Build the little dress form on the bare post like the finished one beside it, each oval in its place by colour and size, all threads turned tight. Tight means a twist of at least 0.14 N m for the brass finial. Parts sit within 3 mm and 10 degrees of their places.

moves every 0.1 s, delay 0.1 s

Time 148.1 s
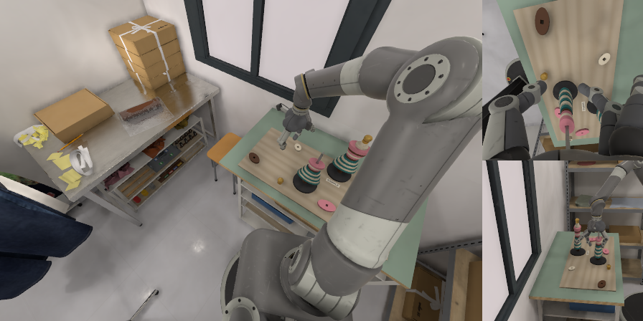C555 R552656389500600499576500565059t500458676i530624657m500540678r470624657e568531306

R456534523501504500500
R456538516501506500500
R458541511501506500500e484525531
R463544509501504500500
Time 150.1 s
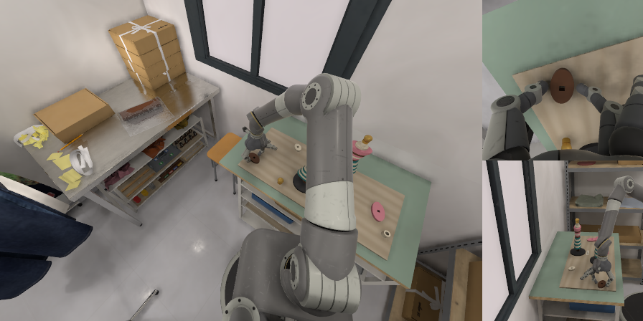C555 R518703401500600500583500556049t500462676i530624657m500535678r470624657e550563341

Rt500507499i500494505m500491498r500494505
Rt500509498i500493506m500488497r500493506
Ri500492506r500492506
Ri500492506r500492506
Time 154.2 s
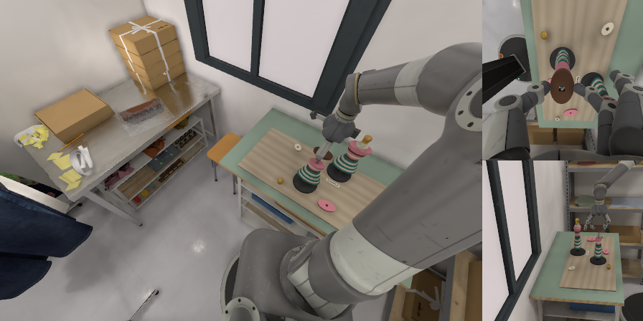C555 R582641364500600500562500578042t500465676i530594676m500531678r470595676e564520281

R500518500
R500522500
R500523500
R500519500
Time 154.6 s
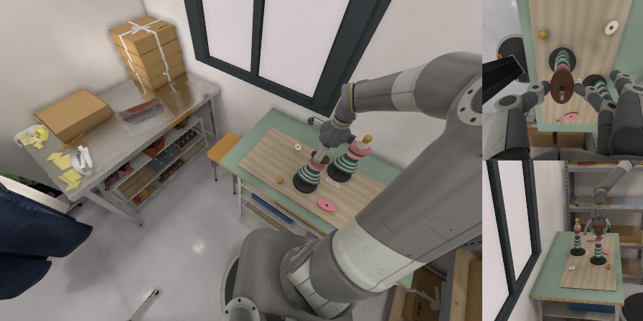C555 R582650364500600499562500578042t500465676i530594676m500531678r470595676e570523286

R500513500
R500508500
R500505500t500506499m500492498
R500503500t500502500m500497500
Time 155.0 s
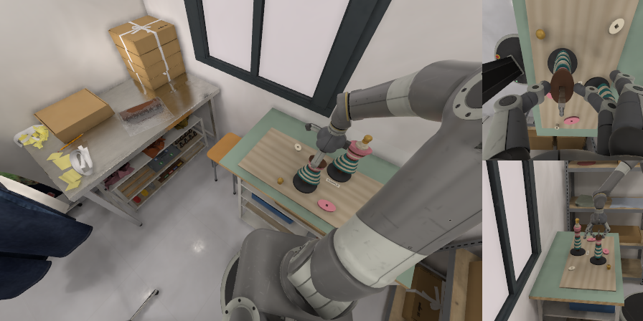C555 R582655364500600500562500578042t500465676i530594676m500531678r470595676e571524288

Rt500499500m500501500
Rt500498500m500502500
R500501500t500497500m500503500
R500501500t500496500m500504500
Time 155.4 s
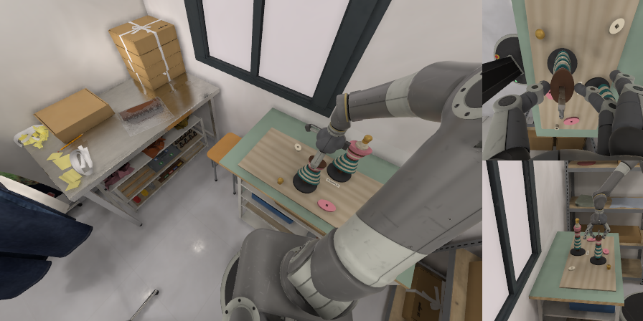C555 R582656364500600500562500578046t500464676i530594676m500533678r470595676e572524288

Rt500495500i500513493m500505500r500514492
Rt500497500i500517491r500517491
Rt500498500i500522488m500503500r500517490
R500497500i500514491r500516489
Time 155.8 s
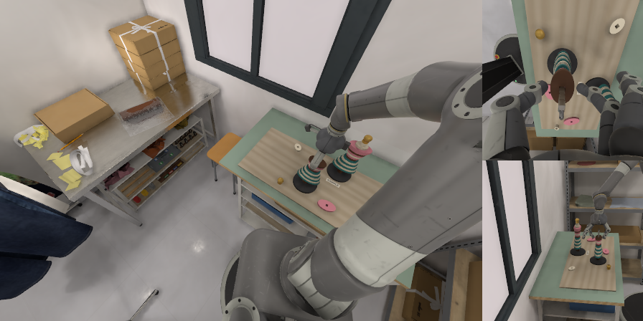C555 R582656364500600500562500578055t500460676i530607669m500538678r470609669e572524289

R500491500i500512491r500512491
R502481498500502500500t500497500m500503500r500509492
R506469494500505500500i500508493r500505496
R514472485500509500500i500505496r500504496
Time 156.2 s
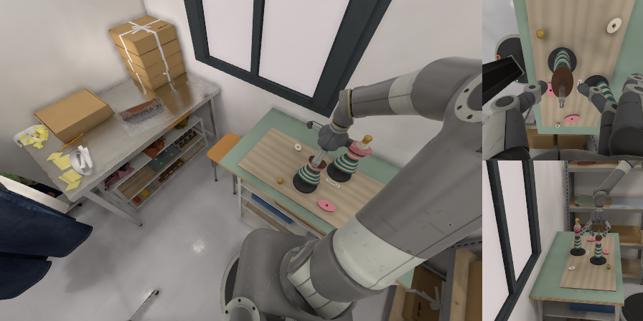C555 R582650363500600500564500577058t500458676i530619662m500540678r470621660e570523286

R525491471500515500500i500505496
R528514462i500504496
R520534462500491501500i500502498r500505496
R514546466500477500500i500503498e522506501
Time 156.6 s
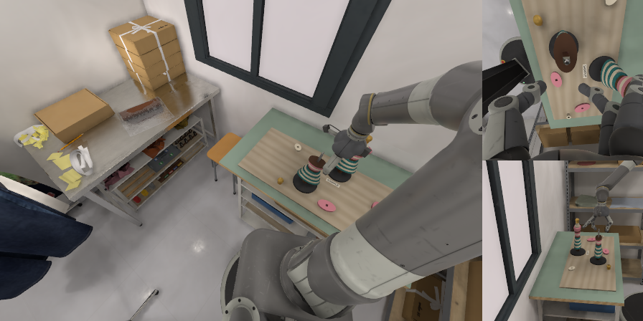C555 R592650350500600500573500569061t500457676i530623659m500541678r470622660e565519278

R516551472499475499500i500504496r500503497
R520554477500480500500i500502498
R520555479500486500500
R514552481500493499500
